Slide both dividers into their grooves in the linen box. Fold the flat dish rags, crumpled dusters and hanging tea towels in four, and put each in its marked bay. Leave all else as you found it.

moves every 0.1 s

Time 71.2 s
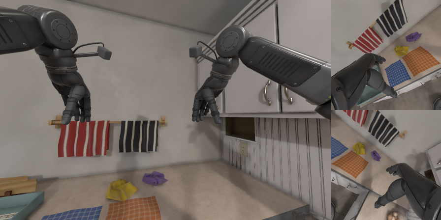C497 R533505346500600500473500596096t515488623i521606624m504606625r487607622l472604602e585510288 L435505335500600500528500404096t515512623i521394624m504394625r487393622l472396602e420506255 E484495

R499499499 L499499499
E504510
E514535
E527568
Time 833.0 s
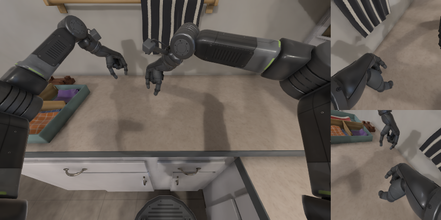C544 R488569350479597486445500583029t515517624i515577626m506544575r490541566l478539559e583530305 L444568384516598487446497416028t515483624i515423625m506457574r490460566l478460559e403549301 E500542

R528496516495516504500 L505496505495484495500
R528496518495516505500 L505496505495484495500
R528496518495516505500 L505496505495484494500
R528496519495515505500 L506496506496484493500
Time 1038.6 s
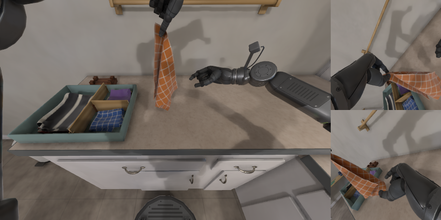C544 R532563356409538481479500598026t515519625i515575626m507543574r490540566l479539559e625560278 L498518352461589524494524403000t516460623i516445624m507455563r490457556l478458551e443500290 E500542

hold
hold
hold
hold
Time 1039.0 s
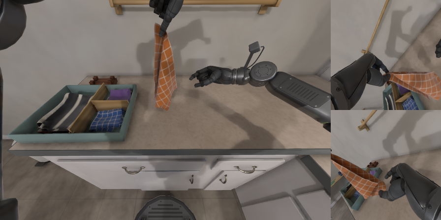C544 R532563356409538481479500598026t515519625i515575626m507543574r490540566l479539559e625560278 L498518352461589524494524403000t516460623i516445624m507455563r490457556l478458551e443500290 E500542

hold
hold
hold
hold
R496499501499496501500i500499500
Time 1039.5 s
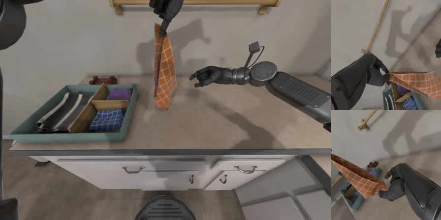C544 R532563356409538480479500598026t515519625i515575626m507543574r490540566l479539559e625560278 L498518352461589524494524403000t516460623i516445624m507455563r490457556l478458551e443500290 E500542

R493500504499492503500t500502500
R489501506498488504500i500498500e484508521
R486500507498486505500t500503500i500497500
R484500506498484505500t500506499i501495499
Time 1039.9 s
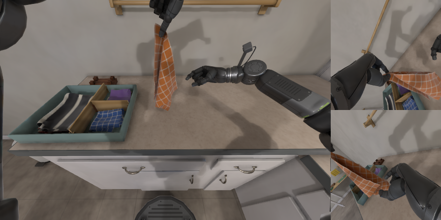C544 R528563358412532465463501593023t515521625i515573626m507543574r490540566l479539559e619563284 L498519353461589524494524403000t516460623i516445624m507455563r490457556l478458551e443500290 E500542

R483501504498484506500t500503500i500497500e472521527
R482501503498485505500t500504499i500497499e471522524
R482502501498487505500t500508498i500493499m500500498r500501498l500500498e472520522
R482502500499490503500t500501500i500499500m499500500r500501500l500500501e477513516
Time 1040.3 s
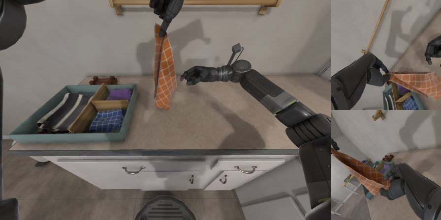C544 R522564359419525448446500584013t516528624i515567624m507543573r490540565l479539558e609571294 L498518352461589524494524403000t516460623i516445624m507455563r490457556l478458551e443499290 E500542

R482502498499493503500t500505499i500496499m500500499r500500499l500500499
R481502494499494502500t499496501i499503501m500500501r500500501l500500501
R481503490499495502500
R482503486499496501500r500500501
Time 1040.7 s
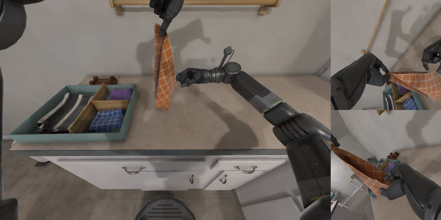C544 R516566356422522441439500580016t515526624i515569625m506543574r490541566l479539559e603574298 L498518352461589524494524403000t516460623i516445624m507455563r490457556l478458551e443499290 E500542

R483503485499497501500t500498500e496513499
R486503486
R489502488
hold
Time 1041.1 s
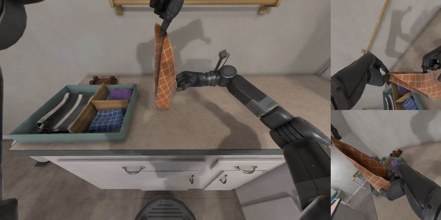C544 R511567351423521439438500578017t515524624i515570626m506543574r490540566l479539559e602578297 L498518352461589524494524403000t516460623i516445624m507455563r490457556l478458551e443500290 E500542

R497499496
hold
hold
hold
